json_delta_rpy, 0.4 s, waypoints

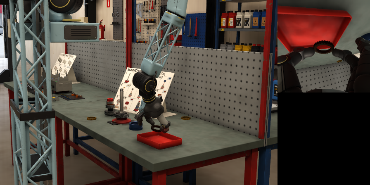R 466 -93 72, 41 34 -85, -29 93 23, 46, tips 0 -36 159, 30 95 176, 0 33 162, -30 95 176. Camera -356 -1657 544, 41 89 -17, 91 -42 1

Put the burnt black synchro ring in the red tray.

{"arm": {"position": {"x": -2.8, "y": -1.3, "z": -19.2}, "grip": 0.20, "thumb": {"thumb_x": 0.0, "thumb_y": 5.1, "thumb_z": -2.3}, "middle": {"middle_x": 0.0, "middle_y": -8.0, "middle_z": -3.0}, "ring": {"ring_x": 0.0, "ring_y": -0.2, "ring_z": -0.7}}}
